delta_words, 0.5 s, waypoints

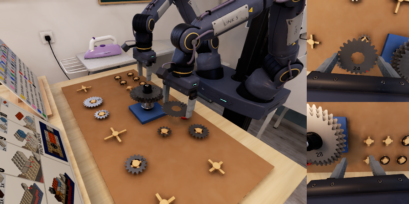R -41 345 727, -1 100 0, -62 -1 79, 56. L 80 340 474, -4 100 -4, -63 0 78, 99. Base. Camera 482, 0 56 83, 100 0 0

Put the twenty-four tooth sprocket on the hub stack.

R left 15 down 69 away 110 cw 3 L left 81 up 38 away 114 tipnear 2 ccw 3 tipleft 2 close 10 B500500500
